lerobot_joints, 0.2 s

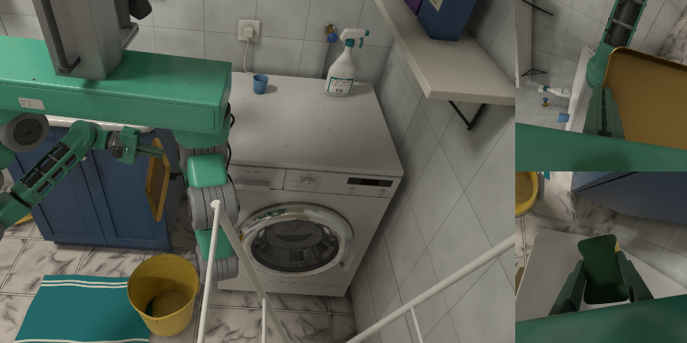R joints -21 -67 35 127 18 -80 99, 279 -150 611, 47 10 -88, 71 56 44, 49. L joints -30 -60 28 142 87 -77 57, 158 -86 848, 4 -98 -21, -12 21 -97, 3. Torso joints 62. Base. Camera -721 -389 1667, 72 1 -69, 9 -99 8
{"right_j1.pos": -20.7, "right_j2.pos": -66.9, "right_j3.pos": 35.4, "right_j4.pos": 127.2, "right_j5.pos": 17.9, "right_j6.pos": -79.7, "right_j7.pos": 98.7, "right_grip.pos": 47, "left_j1.pos": -30.1, "left_j2.pos": -60.0, "left_j3.pos": 27.8, "left_j4.pos": 142.2, "left_j5.pos": 87.1, "left_j6.pos": -77.3, "left_j7.pos": 57.0, "left_grip.pos": 2, "t1.pos": 62.0, "forward.pos": 0.0, "left.pos": 0.0, "turn_left.pos": 0.0}

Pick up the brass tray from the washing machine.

{"right_j1.pos": -20.7, "right_j2.pos": -67.2, "right_j3.pos": 35.7, "right_j4.pos": 127.5, "right_j5.pos": 18.0, "right_j6.pos": -80.0, "right_j7.pos": 98.8, "right_grip.pos": 45, "left_j1.pos": -30.1, "left_j2.pos": -59.9, "left_j3.pos": 27.9, "left_j4.pos": 142.5, "left_j5.pos": 86.9, "left_j6.pos": -77.4, "left_j7.pos": 57.6, "left_grip.pos": 0, "t1.pos": 38.2, "forward.pos": 0.0, "left.pos": 0.0, "turn_left.pos": 0.0}
